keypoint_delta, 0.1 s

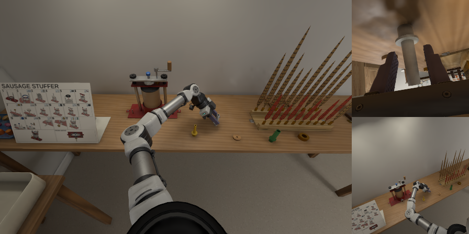R 229 570 555, 68 71 -19, 27 0 96, 38. Base. Camera 616, 0 70 71, 100 0 0

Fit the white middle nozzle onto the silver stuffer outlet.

R500500500510500537490500463 B500500500
